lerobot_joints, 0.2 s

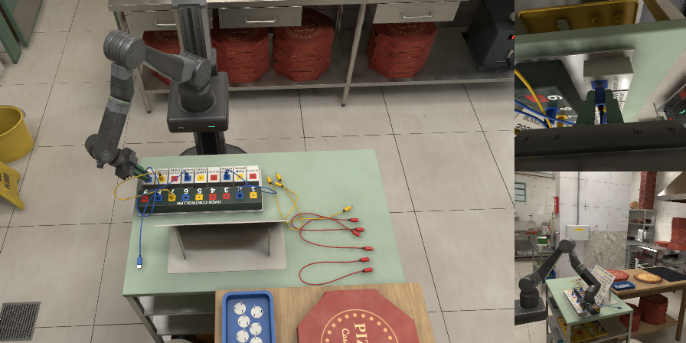R joints 33 50 85 31 69 -140, 446 -189 75, 0 57 -82, -100 0 0, 14. Torso joints 537. Base. Camera 1491 225 1536, -58 1 -81, 3 100 -1
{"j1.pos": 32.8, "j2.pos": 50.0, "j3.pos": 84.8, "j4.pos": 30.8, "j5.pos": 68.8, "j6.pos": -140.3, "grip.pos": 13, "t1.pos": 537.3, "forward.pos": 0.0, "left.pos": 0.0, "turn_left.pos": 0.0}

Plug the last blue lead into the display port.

{"j1.pos": 32.7, "j2.pos": 50.7, "j3.pos": 84.9, "j4.pos": 30.8, "j5.pos": 68.0, "j6.pos": -140.6, "grip.pos": 0, "t1.pos": 537.0, "forward.pos": 0.0, "left.pos": -0.1, "turn_left.pos": 0.0}
